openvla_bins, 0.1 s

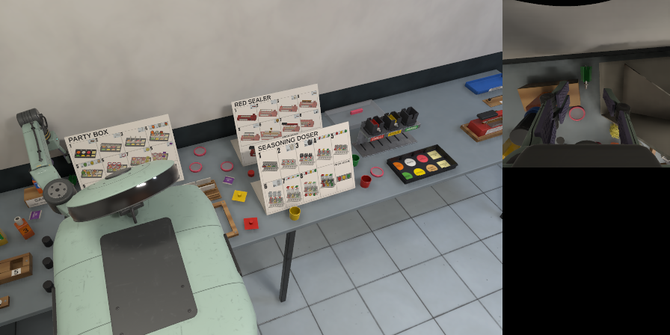R -797 -26 1650, 5 61 79, 96 -25 13, 58. Base. Camera 2107, 0 -69 -72

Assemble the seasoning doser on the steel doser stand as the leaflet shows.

128 129 130 128 128 128 124 128 128 128
